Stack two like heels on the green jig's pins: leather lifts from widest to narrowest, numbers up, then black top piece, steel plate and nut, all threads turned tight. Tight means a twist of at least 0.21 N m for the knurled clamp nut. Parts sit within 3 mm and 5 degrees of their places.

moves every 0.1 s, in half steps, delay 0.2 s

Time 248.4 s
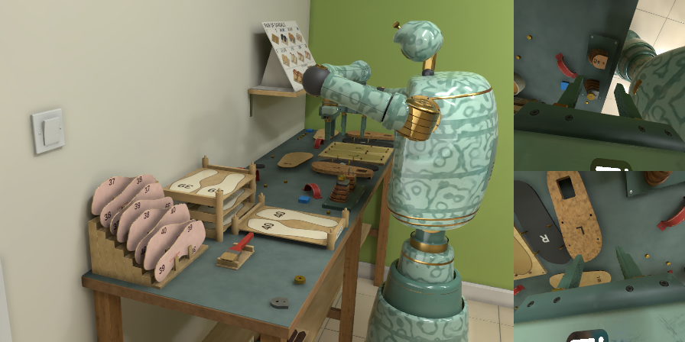C517 R576620751500600500462500407057e632586792 L590605702500600500593500462056e550549642

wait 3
L502500499
hold
L502500499
hold
hold
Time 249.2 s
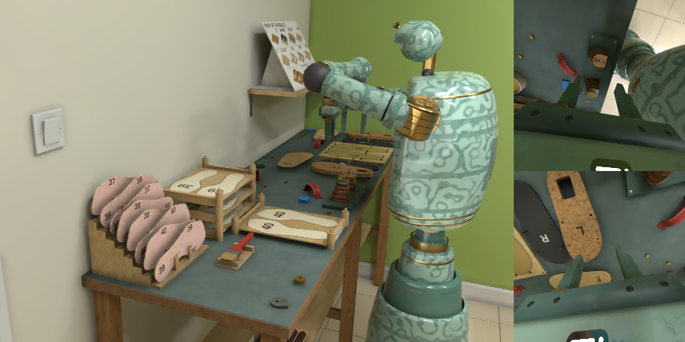C517 R576620751500600500462500407057e632586792 L590604701500600499593500462056e550548642

R500504500 L500504500
R500516500e501498507 L500516500e503494497
R500534500e497504513 L500534500e503494497
R500548500499500498500e497516515 L498548501e501506502
R498556501e497528513 L498556501499500498500e498520504
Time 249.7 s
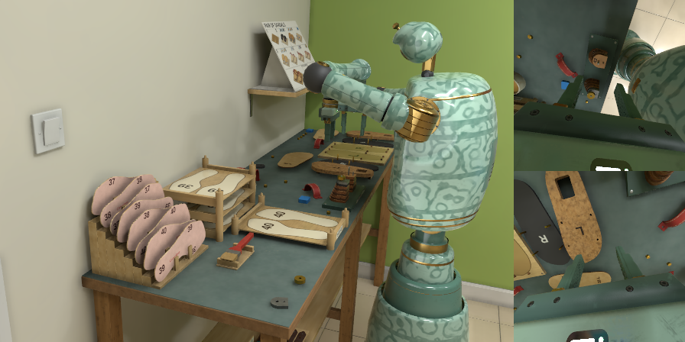C517 R576623751500600500462500407057e632586792 L590606701500600500593500463056e550548642

R500552500e496532511 L500552500e495524504
R502548499e495534509 L502548499e495526504
R502542499e495532509 L502542499e495526504
R502538499e493530511 L502538499e495524504
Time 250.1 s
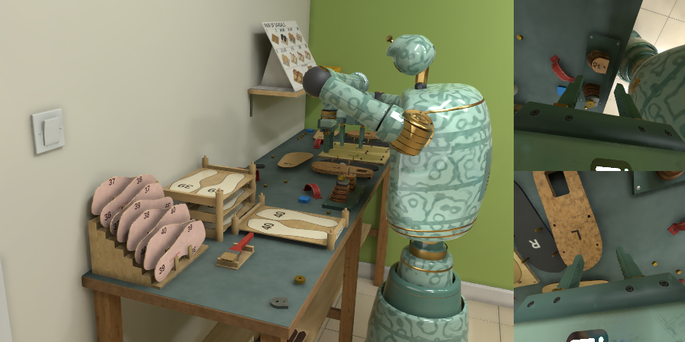C517 R576634751501600500462500407057e631592795 L589618702500600499593499463056e550551642

R502534499e493528511 L502534499e497522503
R502524499501500502500e493522511 L503526497501500502500e498516501
Re497508505 Le504502499
hold
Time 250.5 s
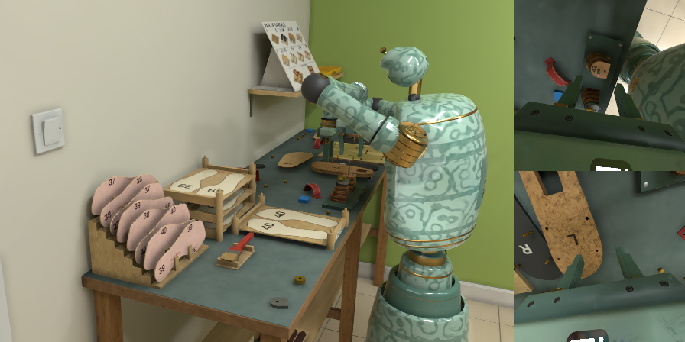C517 R576642751501600500463500407057e630598797 L589626702500600499593499463056e549556644

hold
hold
hold
R487500503504506502500
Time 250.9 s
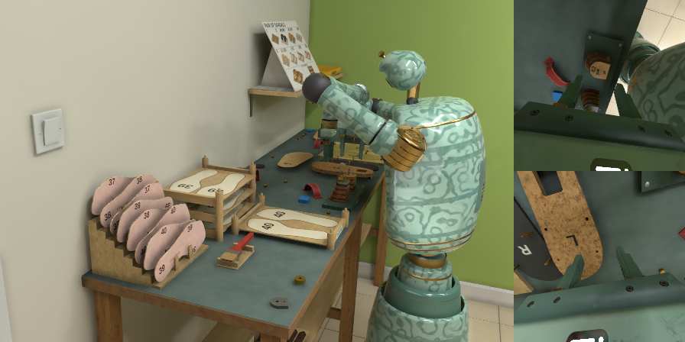C517 R576643751500600500462500407057e630599798 L590626701500600500593500463056e550556644

R469500510508512504500
R442500518516524507500
R420500526523534512500
R401500531528544518500
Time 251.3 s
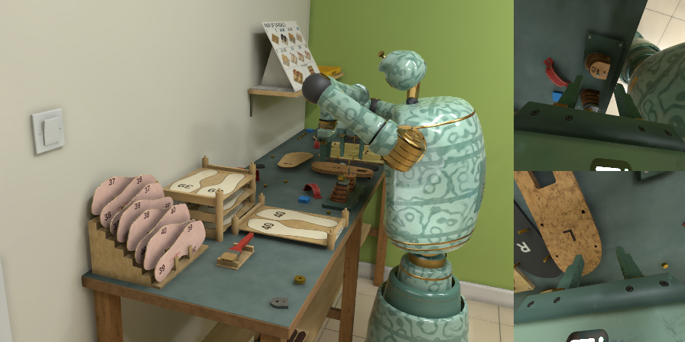C517 R572643753499600504457503410057e628599797 L590626701500600500593500463056e550556644

R391498535531548521500
R386498536532550525500
R387498537533548530497
R387498537533546533500
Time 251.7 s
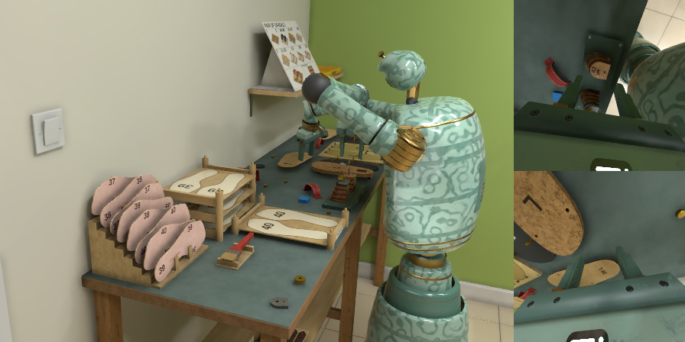C517 R551643759492596525430512429057e615596791 L590626701500600499593500463056e550556644

R387496537531540534500
R387494537527532532500
R393496538522522526500
R409498532515514518500
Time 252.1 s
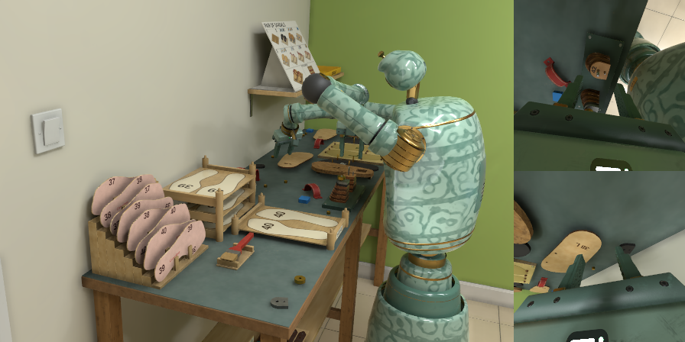C517 R527642767483586549410507457054e600596779 L590626701500600499593500463056e550556644

R433498525510508512500
R462498514506502508500
hold
hold
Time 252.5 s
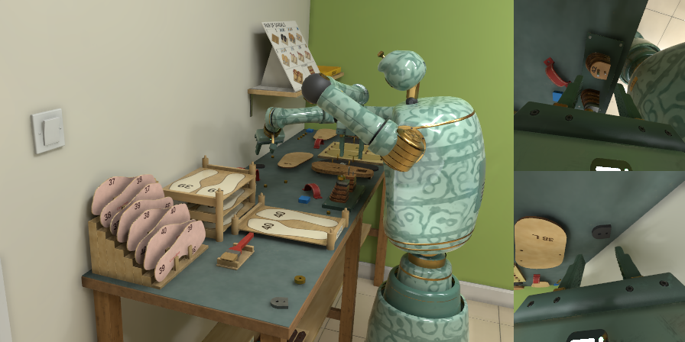C517 R510642773480579559406501467054e590599767 L589626701500600499593500463056e550556644

hold
R500508503 L491500486
R498518507 L477500470
R495532512 L456502445
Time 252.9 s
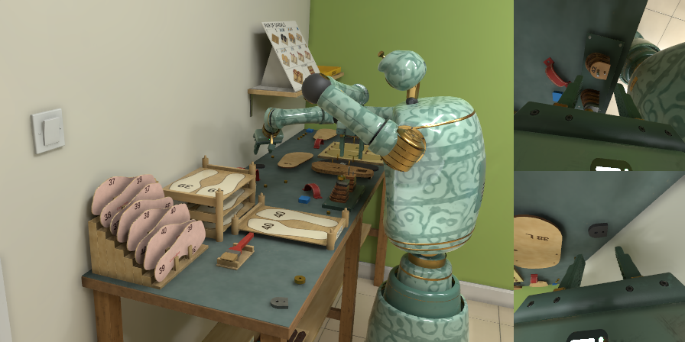C517 R510642773479578559406500466054e589599766 L589626701500600500593500463056e550556644

R490542516 L438502424
R491548518 L425502404
R493544516501500502500 L417504395
R495536512 L416504393
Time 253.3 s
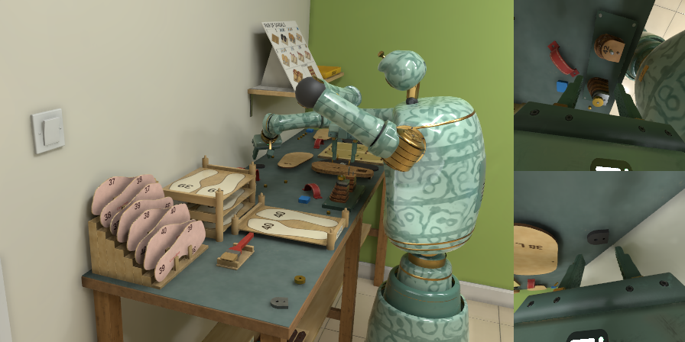C517 R508649776479578559406500466054e589602765 L579627689500600500593500463056e544557631

R496526508 L419504398
R500520506 L434502415
R501514504500500500460 L450502435
R501506504500500500460 L472500464
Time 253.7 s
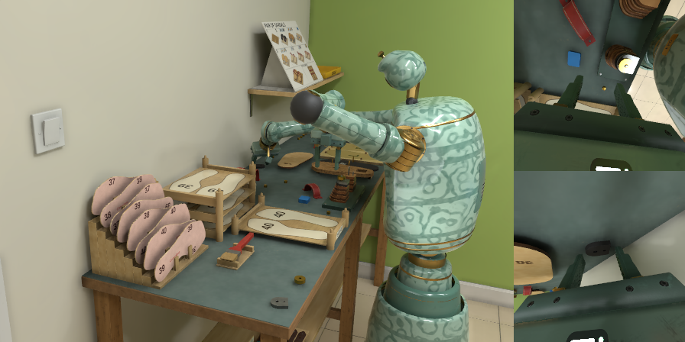C517 R507656779478578559406500466054e589606763 L563628668500600500593500463056e539563603

R501500502500500500460 L490500485500500500500
R501500502500500500490
R500500500500500500490
R502494499500500500490
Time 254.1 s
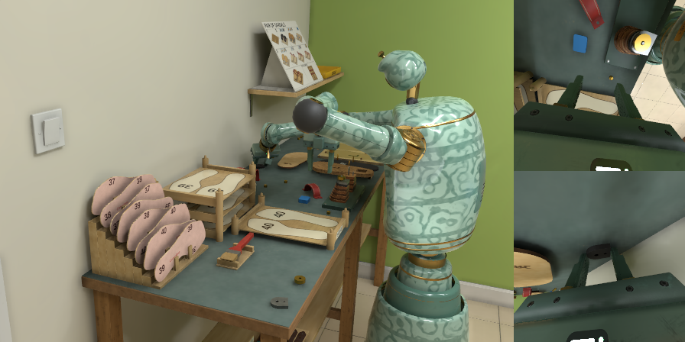C517 R507658779479578559406500466039e589607763 L558628661500600501593500463056e540567591

R502486496500500500490
R504466489
R509450482
R521438475
R534436469
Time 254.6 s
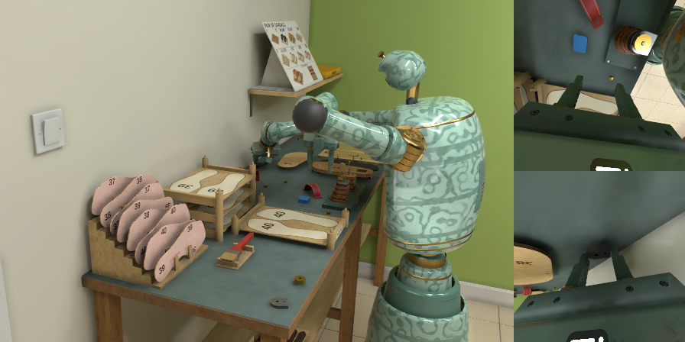C517 R507655778479578559406500466039e589606764 L557628661500600500593500463056e540567591

R562446461e526466543
R588462455e537466553
R612480450e545468556
R627492448e545464551
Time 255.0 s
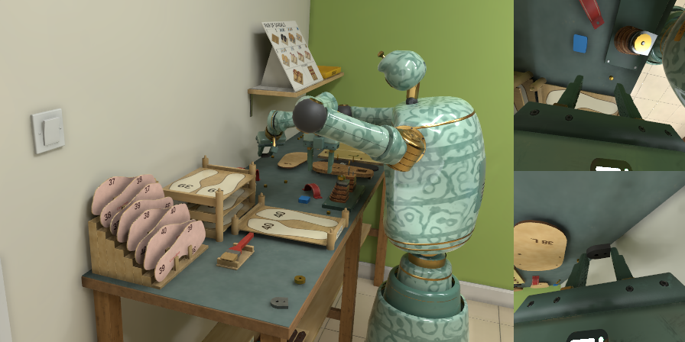C517 R514643772478577559406499466039e592600770 L557628661500600500593500463056e540567591

R629498449
R626500451
R606502458
R581502469
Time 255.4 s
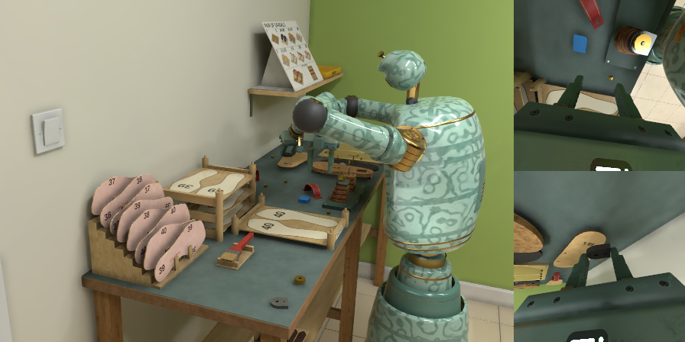C517 R538640762477577559406499465039e601593781 L558628661500600500593500463056e540567591

R546502483
R519500495
hold
hold
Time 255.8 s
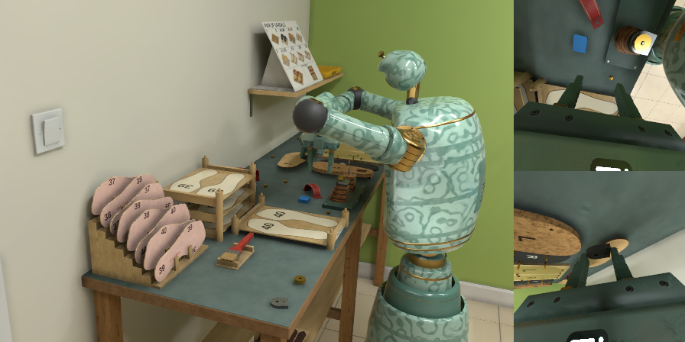C517 R555640755478577559406499466039e605585783 L558628661500600500593500463056e540567591

R502498499 L500498500
R502488499e503474495 L503488500e504492502
R503472497e505442488 L503472500e508474501
R503454497500500503500e511420483 L504456499e514458498
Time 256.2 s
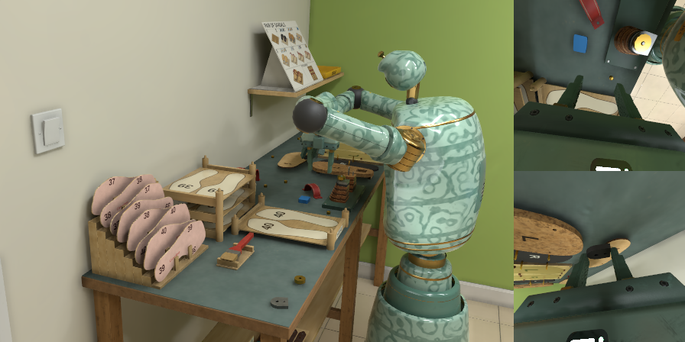C517 R556640755479578559406500466039e605585783 L557628661500600500593500463056e540567591

R503444497e513414481 L503446497e517450496
R502452499e513430484 L502452499e513456497
R500456500e511440485 L500456500e512458498
R500454500e511440485 L498454501e512454498
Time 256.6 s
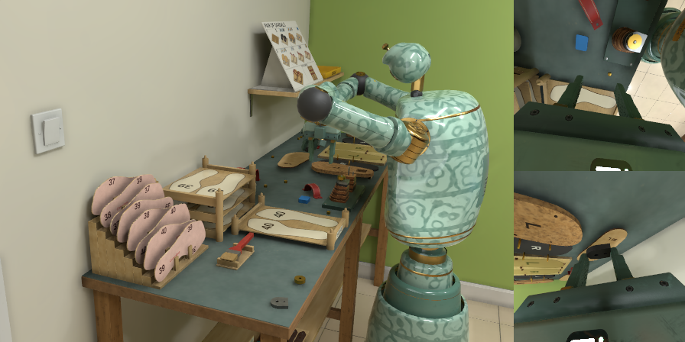C517 R556632755478577559406499466039e607570780 L558620661500600500593500463056e543559591

R500452500e510438484 L500454500e513452500
R502456499e508440485 L502456499e512454498
R500466500e506446485 L500464500e508460501
R498480501e503460487 L498478501e504474502
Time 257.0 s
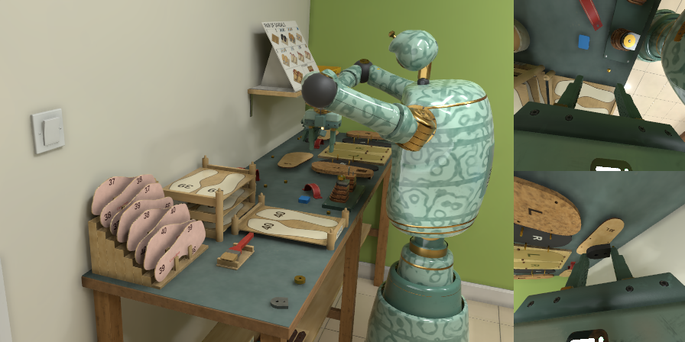C517 R556621755478577559406499466039e609557777 L558609661500600500593500463056e545550590

R500494500499500498500e501478492
R500500500
hold
L500496500
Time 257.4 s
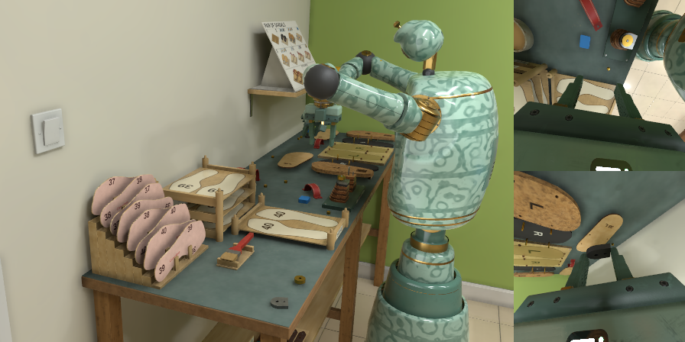C517 R556618755479578559406500466039e610548774 L558606661500600500593500463056e546544590

hold
B499501500
B496507500
B491515501
